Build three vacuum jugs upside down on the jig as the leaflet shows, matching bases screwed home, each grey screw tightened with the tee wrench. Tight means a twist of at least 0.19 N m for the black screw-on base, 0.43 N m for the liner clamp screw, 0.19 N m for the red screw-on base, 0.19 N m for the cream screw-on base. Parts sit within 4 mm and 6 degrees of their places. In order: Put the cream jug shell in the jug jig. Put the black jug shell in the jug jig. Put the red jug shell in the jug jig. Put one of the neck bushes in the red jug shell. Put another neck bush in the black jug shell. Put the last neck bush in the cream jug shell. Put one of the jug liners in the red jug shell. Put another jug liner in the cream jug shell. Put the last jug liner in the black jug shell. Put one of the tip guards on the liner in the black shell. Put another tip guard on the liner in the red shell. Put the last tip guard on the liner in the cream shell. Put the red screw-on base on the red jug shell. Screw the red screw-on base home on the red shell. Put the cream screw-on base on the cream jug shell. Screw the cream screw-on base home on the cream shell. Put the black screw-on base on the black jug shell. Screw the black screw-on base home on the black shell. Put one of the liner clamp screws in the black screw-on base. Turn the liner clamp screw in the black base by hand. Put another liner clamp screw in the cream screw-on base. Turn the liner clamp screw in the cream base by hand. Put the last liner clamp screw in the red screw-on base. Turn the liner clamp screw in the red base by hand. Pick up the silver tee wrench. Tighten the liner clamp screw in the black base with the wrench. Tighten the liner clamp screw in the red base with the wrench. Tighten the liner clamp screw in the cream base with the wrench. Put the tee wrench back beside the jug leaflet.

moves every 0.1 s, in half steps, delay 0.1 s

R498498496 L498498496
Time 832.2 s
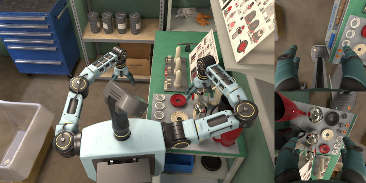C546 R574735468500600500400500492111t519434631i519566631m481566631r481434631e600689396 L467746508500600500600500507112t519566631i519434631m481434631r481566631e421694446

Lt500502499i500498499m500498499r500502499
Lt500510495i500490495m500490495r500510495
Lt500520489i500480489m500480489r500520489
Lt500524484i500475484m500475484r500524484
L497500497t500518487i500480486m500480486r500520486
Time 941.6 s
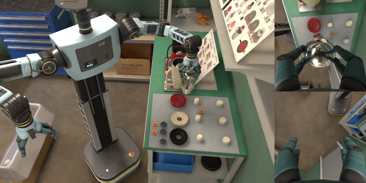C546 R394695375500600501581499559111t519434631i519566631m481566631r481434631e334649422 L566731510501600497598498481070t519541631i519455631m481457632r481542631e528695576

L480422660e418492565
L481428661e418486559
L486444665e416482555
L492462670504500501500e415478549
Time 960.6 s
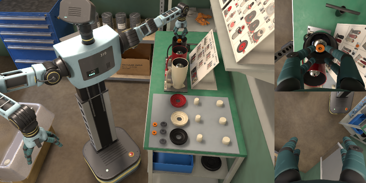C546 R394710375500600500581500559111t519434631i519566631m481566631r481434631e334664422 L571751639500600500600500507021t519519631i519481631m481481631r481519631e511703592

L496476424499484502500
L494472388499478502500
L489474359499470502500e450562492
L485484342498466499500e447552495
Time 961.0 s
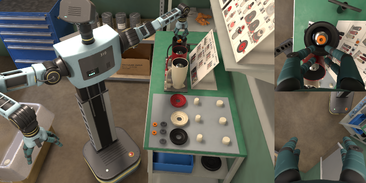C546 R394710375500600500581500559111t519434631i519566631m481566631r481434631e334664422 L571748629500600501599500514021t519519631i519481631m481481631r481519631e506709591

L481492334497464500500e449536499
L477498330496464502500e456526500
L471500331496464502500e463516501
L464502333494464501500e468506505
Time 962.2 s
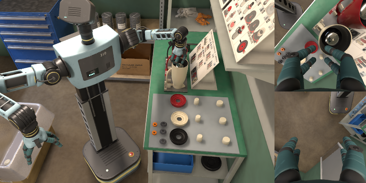C546 R394710375500600500581500559111t519434631i519566631m481566631r481434631e334664422 L556748551501600502573498568021t519519631i519481631m481481631r481519631e496717591

L439584369496468502500
L438592374496468502500
L438596377496468502500
L437596378497470500500
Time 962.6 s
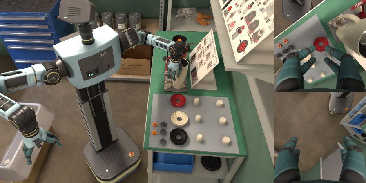C546 R394710375500600500581500559111t519434631i519566631m481566631r481434631e334664422 L547760529500600502560499580021t519519631i519481631m481481631r481519631e502720588

L433598380497470500500
L429598385496470499500
L425600386496470499500
L424600388496472499500
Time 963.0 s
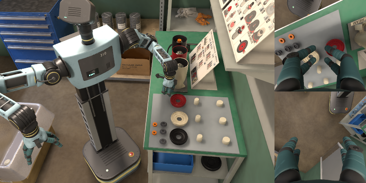C546 R394710375500600500581500559111t519434631i519566631m481566631r481434631e334664422 L537776509500600502545498589021t519519631i519481631m481481631r481519631e510725580

L423598389497472500500
L421596391497472500500
L427590400497474500500
L435578412497478500500
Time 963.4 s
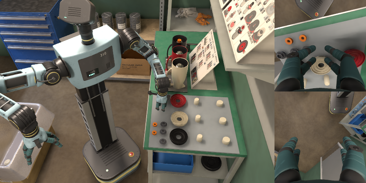C546 R394710375500600500581500559111t519434631i519566631m481566631r481434631e334664422 L526792492500600502530498595021t519519631i519481631m481481631r481519631e510737566

L451560434497484500500
L466540454497488500500
L481524476
hold
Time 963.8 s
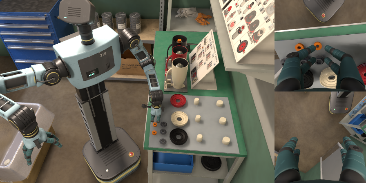C546 R393710374500600500581500559111t519434631i519566631m481566631r481434631e334664422 L517803479500600501520499598021t519519631i519481631m481481631r481519631e505745554

L497504497
hold
hold
hold
hold
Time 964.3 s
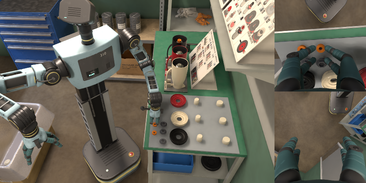C546 R393710374500600501581499559111t519434631i519566631m481566631r481434631e334664422 L516804477500600500519500598021t519519631i519481631m481481631r481519631e504746553

hold
L501500506
hold
hold
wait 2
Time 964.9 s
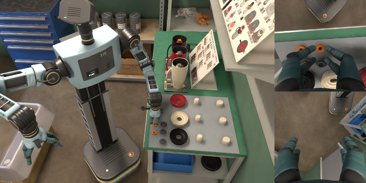C546 R393710374500600501581499559111t519434631i519566631m481566631r481434631e334664422 L516804478500600500519500598021t519519631i519481631m481481631r481519631e504745553

L500510503
L502520504500498500500
L502534504500496500500
L500540503
L500538503
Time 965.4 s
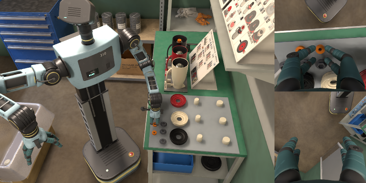C546 R393710374500600501581499559111t519434631i519566631m481566631r481434631e334664422 L516807478500600501518499598021t519519631i519481631m481481631r481519631e503746553

L499530502t500495500i500505500m500505500r500496500
L500518503
L500508503498502499500t500495500i500505500m500505500r500496500
Lt500495500i500505500m500505500r500496500
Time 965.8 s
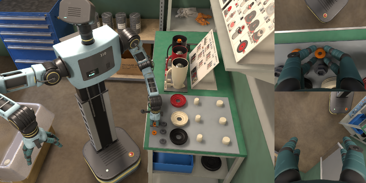C546 R393710374500600501581499559111t519434631i519566631m481566631r481434631e334664422 L516812478500600501517499599015t519515631i519484631m481484631r481517631e502746552

L500500503500504500500t500495500i500505500m500505500r500496500
Lt500495500i500505500m500505500r500496500
Lt500495500i500505500m500505500r500496500
Lt500495500i500505500m500505500r500496500
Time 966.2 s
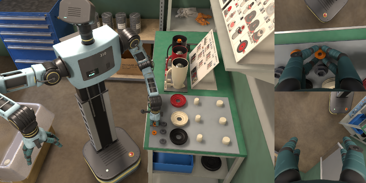C546 R393710375500600501581499559111t519434631i519566631m481566631r481434631e334664422 L516813478500600501519499598004t519510631i519489631m481489631r481512631e502746552

Li500505500m500506500r500496500
Lr500495500
Lt500497499r500494500
L500502503m500505498r500498499
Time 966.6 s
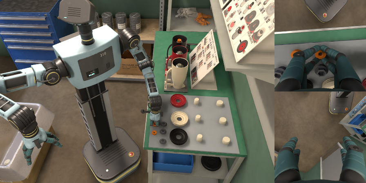C546 R393710374500600501581499559111t519434631i519566631m481566631r481434631e334664422 L516812478500600501519499598000t519507632i519492632m481491633r481510632e503746552

Lt500494497i500509496m500510495r500493496
Lt500492496i500512494m500513494r500491495
Li500511495
hold
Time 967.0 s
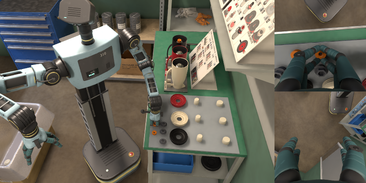C546 R393710374500600501581499559111t519434631i519566631m481566631r481434631e334664422 L516813478500600501519499598000t519504631i519495631m481494631r481508631e503746552

Lm500509496
hold
hold
R499494504 L500494503
R499480504e500482500 L500482503e494484501
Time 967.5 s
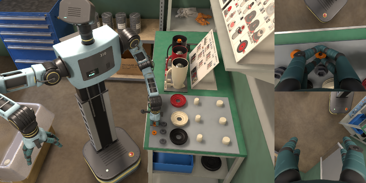C546 R393710374500600501581499559111t519434631i519566631m481566631r481434631e334664422 L516813478500600501519499598000t520503630i519496631m481495631r481508631e503746552

R499462504e500462500 L500462503e494466501
R500444503e500446500 L499446502e494450501
R500436503e503438500 L499436502e499444502
R500436503e503440500 L500438503e500444500
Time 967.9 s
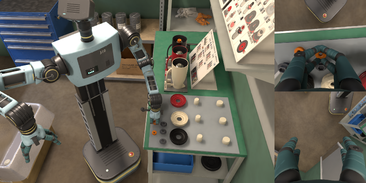C546 R393704374500600500581499559111t519434631i519566631m481566631r481434631e334659422 L516806478500600501519499598000t520503630i519496631m481495631r481508631e502742552

R502446504e500446500 L502446501e500444500
R502464504e498460499 L500466503e498456499
hold
L500494503
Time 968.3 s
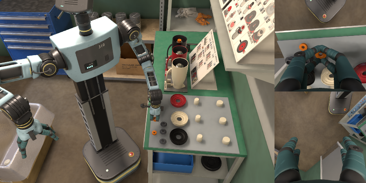C546 R394696375500600500581499559111t519434631i519566631m481566631r481434631e334650422 L516799478500600501519499598000t520503630i519496631m481495631r481509631e502733552

hold
hold
L506488515498496499500
L512478533498490499500
L525456564499482502500
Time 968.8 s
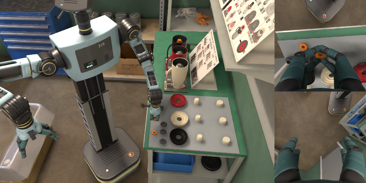C546 R394696374500600501581499559111t519434631i519566631m481566631r481434631e334649422 L516798478500600501518499598000t520503630i519496631m481495631r481508631e502732553

L537440593499472502500
L548424615500466500500
L551418627500462500500
L552412631501462498500
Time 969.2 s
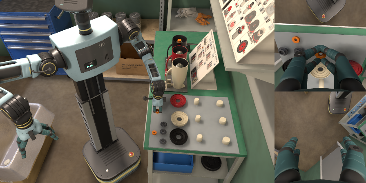C546 R394696374500600501581499559111t519434631i519566631m481566631r481434631e334649422 L521789490500600499505501600000t520503630i519496631m481495631r481508631e502727565

L554412633503462500500
L554410633503462500500
R499498502 L554410633503460500500e429456561
L553410634503460500500e417474541
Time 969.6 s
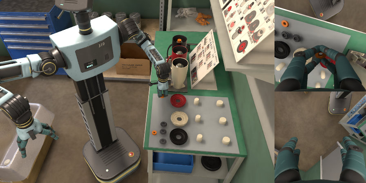C546 R394696375500600501581499559111t519434631i519566631m481566631r481434631e334649422 L530775511500600499484501599000t520503630i519496631m481495631r481508631e497716581

L553412637503460500500e420482528
L553412637503460500500
L553414637503460500500
L554418638503460500500
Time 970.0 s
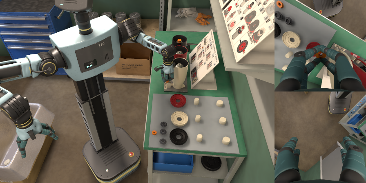C546 R393696375500600501581499559111t519434631i519566631m481566631r481434631e334649422 L538761532500600498463501593000t520503630i519496631m481495631r481508631e485712587

L556428642503458500500
L557446648503456500500
L560466653503454500500
L560482656503454500500
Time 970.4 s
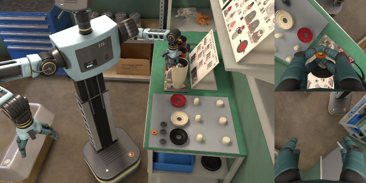C546 R393696375500600501581499559111t519434631i519566631m481566631r481434631e334649422 L547749554500600499443501582000t520503630i519496631m481495631r481508631e481709589

L562492657503452500500
L562500657503452500500
L562506655501452498500
L556516640501458498500
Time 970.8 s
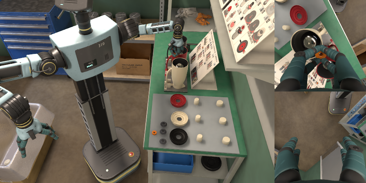C546 R393696375500600501581499559111t519434631i519566631m481566631r481434631e334649422 L557747579499600499424500565000t520503630i519496631m481495631r481508631e484708590

L546526621501464498500
L534528590503474500500
L522524562503482500500
L512516533
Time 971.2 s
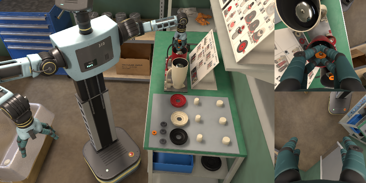C546 R394696375500600500581499559111t519434631i519566631m481566631r481434631e334649422 L566750599499600498412500548000t520503630i519496631m481495631r481508631e491705591

L504508517
hold
L499500502501498498500
L499500502
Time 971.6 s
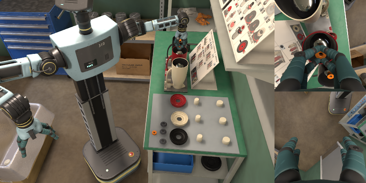C546 R394696375500600500581500559111t519434631i519566631m481566631r481434631e334649422 L567752603500600499410500544000t520503630i519496631m481495631r481508631e493705591

hold
L500504500
L500512497
L501524496503500500500
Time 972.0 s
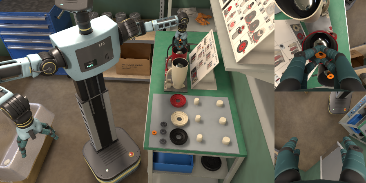C546 R394696375500600500581500559111t519434631i519566631m481566631r481434631e334649422 L567752603500600499410500543000t520503630i519496631m481495631r481508631e493705591

L501534496
L500538497
L498536499500500500500
L500526500t499497499i500506497m500507497r500493497
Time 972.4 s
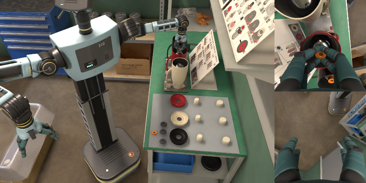C546 R394696375500600500581500559111t519434631i519566631m481566631r481434631e334649422 L568757603500600500410500543000t520503630i519496631m481495631r481508631e493706590

L500514500498502499500t499504500i500498499m500499499r500500499
L500502500t499512501i500489500m500490500r500507500
L499494502500502500500t499514501i500486500m500487500r500510500
L499484502t499513501i500486501m500487500r500510500
